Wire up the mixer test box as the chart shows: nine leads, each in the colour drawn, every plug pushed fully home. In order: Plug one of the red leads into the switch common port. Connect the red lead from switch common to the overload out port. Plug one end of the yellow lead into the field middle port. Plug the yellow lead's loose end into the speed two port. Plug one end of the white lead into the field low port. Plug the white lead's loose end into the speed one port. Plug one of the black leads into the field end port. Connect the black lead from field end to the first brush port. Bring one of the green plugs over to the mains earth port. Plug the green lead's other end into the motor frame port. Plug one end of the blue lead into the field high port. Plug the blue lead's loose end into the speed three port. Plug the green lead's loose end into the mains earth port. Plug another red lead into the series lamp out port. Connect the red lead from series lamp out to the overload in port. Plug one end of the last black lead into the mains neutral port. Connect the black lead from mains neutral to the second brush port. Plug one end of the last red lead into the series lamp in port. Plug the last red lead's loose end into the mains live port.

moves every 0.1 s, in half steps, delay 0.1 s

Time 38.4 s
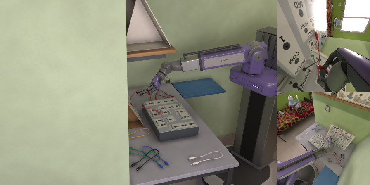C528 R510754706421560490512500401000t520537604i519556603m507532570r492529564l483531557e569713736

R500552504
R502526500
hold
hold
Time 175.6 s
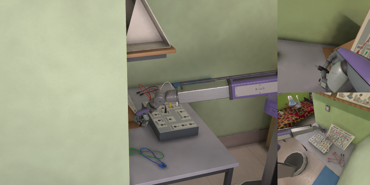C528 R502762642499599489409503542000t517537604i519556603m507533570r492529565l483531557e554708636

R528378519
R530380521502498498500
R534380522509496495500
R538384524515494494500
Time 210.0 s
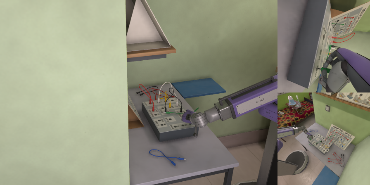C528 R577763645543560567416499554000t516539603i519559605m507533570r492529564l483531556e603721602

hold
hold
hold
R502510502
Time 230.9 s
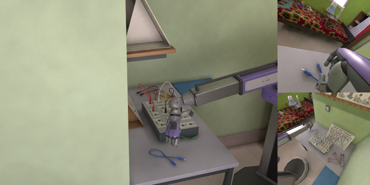C528 R549769585511599501474504403009t517528604i518567605m506536586r491532579l482532570e570712619

R502550498
R502526500
hold
hold
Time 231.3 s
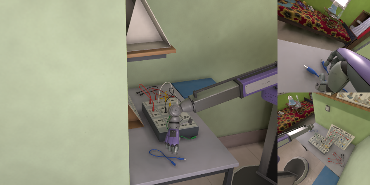C528 R549774584511599500474503403009t517528604i518567605m506536586r491532578l482532570e570718619

hold
hold
R500498502
hold
hold
R502496502
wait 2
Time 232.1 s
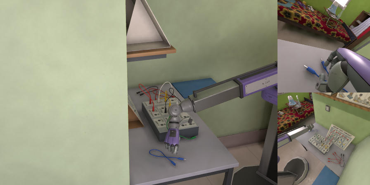C528 R549774585511599500474503403009t517528604i518567605m506536586r491532578l482532570e570718619

hold
R510510499
R518522498
R527532495500502500500
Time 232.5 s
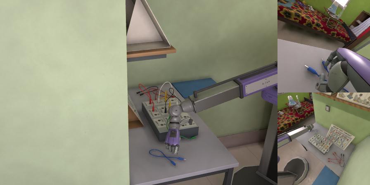C528 R550776584511599500474503403009t517528604i518567605m506536586r491532578l482532570e572720619

R529536495500504500500
R523538496
R510532499500502500500
R504526500
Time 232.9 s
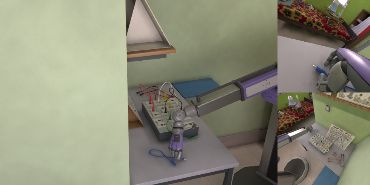C528 R554785583511599500472503404009t517528604i518567605m506536586r491532578l482532570e576727618

R502516500
hold
R502502502
Rt500502500i499500501
Rt500505500i500496501
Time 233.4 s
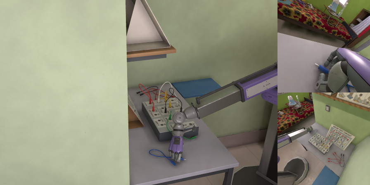C528 R555786583511599500472503404007t517529604i518567604m506536586r491532578l482532570e576728618

hold
Ri500496500
Rt500502500i500496500
Ri501496500
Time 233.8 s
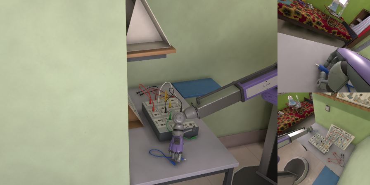C528 R555786583511599500472503404000t517533604i518562604m506536586r491532578l482532570e576728618

Rt500502500i501496500
Rt500503500i501496499
Rt500500499i500499500
Rt500501499i500498499m500500499r500499498l501500499
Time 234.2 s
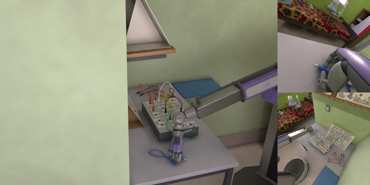C528 R555786583511599500472503404000t518534604i519558604m506536586r491532578l482532570e576728618

Rt500504497i500496497m501498496r500499496l501499496
Rt501506497i501495497l502499496
Rm500498496r500499496l502499496
Rt500505498i501494497m500498496r500499496l502500496
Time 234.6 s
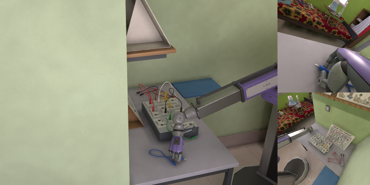C528 R555786583511599500472503404000t518536603i520558603m507534582r491530574l483531565e576728618

Rt500505498m500498496r500499496l501499496
Rm500499496r500499496l501499496
Rm500499496r500499496l500499496
Rm500499496r500499496
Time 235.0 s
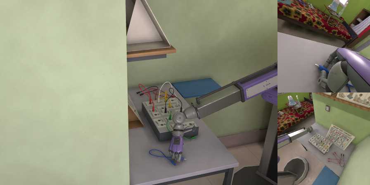C528 R555786583511599500472503404000t518537604i519558603m507532577r492529570l484530560e576728618

Rm500499496r500499496l500501498
Rm500499496r500500496
hold
Rm500500498r500500496l500501499
R500494500t501509494i502489494m500501499r500500497l500500501
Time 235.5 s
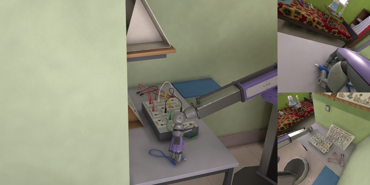C528 R555786583511599500472503404000t518537604i519558603m507531572r492529566l483531557e576728618

R500486500t502515490i504484489
R502472500t502516489i503484488m500501499l501500501
R502456502t502518489i502483488r500501498
R500434500m500500499
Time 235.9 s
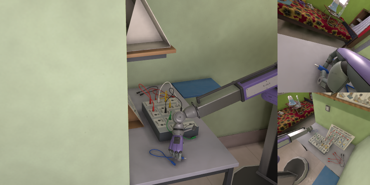C528 R555783583511599500472503404000t518537604i519556603m507532571r492529565l483531557e576724618

R498414500500500502500t502518488i503484489r500500498
R496396498502500504500m500500499
R494384495502498504500
R491376493501498506500
